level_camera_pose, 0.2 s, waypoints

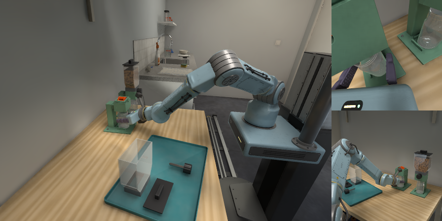R -172 390 756, -84 33 43, 46 2 89, 67. Camera 1291, 2 43 90, 100 -4 0
R457597439416533543546502589067

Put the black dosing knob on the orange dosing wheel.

R463595436416534543546501589067
